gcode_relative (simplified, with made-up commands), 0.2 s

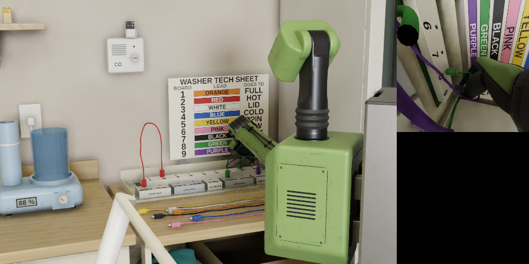R 463 -805 73, -37 -63 -68, 86 -50 0, 2, tips 16 33 125, 16 57 127, 7 44 66, -10 42 59. Base. Camera -189 1037 542, 42 -89 -19, -91 -42 -1

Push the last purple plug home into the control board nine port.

G91 G1 X0.0 Y-0.2 Z-5.3 A0.0 B0.0 C0.0 S0.5
